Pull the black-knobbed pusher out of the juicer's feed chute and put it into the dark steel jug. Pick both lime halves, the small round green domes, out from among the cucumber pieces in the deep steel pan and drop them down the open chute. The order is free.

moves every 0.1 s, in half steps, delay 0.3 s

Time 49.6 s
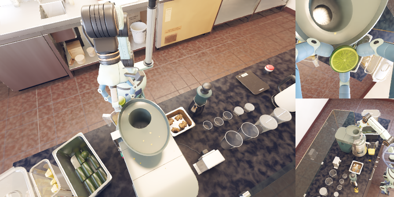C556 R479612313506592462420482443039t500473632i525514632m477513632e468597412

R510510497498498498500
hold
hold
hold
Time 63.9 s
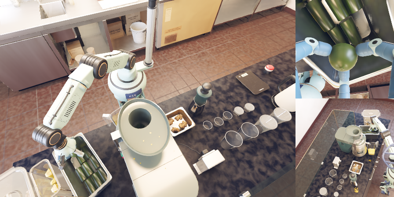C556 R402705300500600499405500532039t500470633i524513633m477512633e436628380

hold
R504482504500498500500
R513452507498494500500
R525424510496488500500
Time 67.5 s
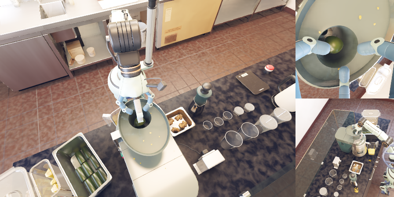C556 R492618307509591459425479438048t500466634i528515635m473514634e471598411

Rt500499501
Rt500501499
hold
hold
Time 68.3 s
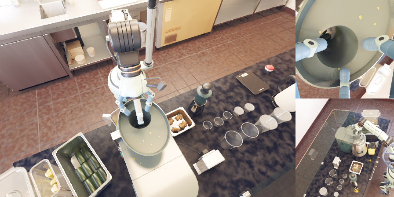C556 R492618307509591458425479438061t500461640i534519641m466519640e471598411

R480454588484500497500
R483464582484500497500
R489476557488500497500
R494488527
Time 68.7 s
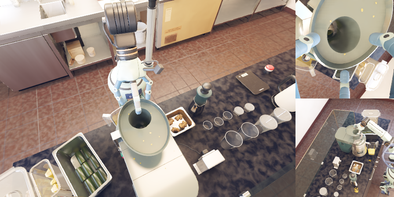C556 R489609318510588453424476439087t500448646i544525646m455526646e469594421

hold
hold
hold
hold
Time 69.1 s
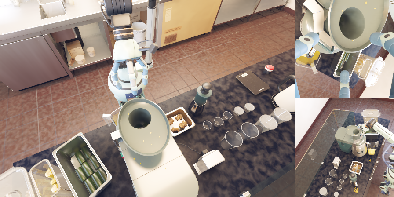C556 R487605328512584447424473441088t500447646i545526647m455526646e466589440

hold
R500500500
hold
hold
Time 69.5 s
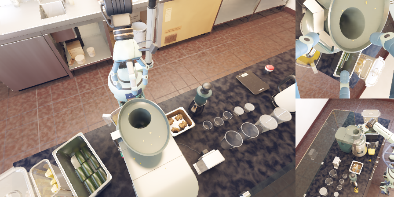C556 R487605328511584447424473441088t500447646i545526647m455526646e466589439

hold
hold
hold
hold
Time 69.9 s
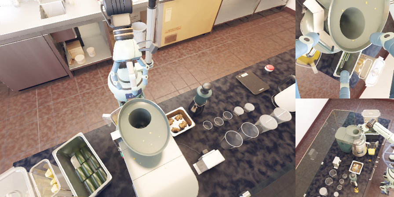C556 R487605328511584447424473441088t500447646i545526647m455526646e466589439

done
